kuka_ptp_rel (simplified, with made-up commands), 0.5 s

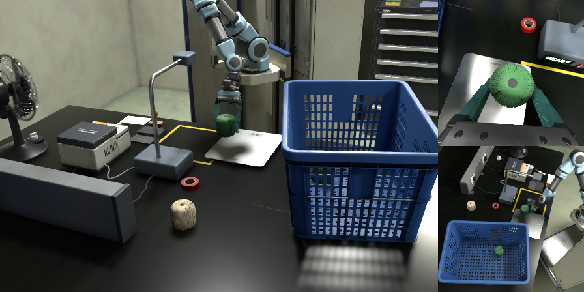R joints 84 38 56 138 57 -32 112, 544 -420 110, 43 -33 -84, -61 -79 0, 71. Torso joints 631. Camera 2062 -988 841, -84 30 -45, 36 93 -5

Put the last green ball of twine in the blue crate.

PTP_REL {A1 -6.36, A2 -11.77, A3 2.58, A4 -7.04, A5 25.31, A6 4.24, A7 -15.21}
GRIP(61.6)
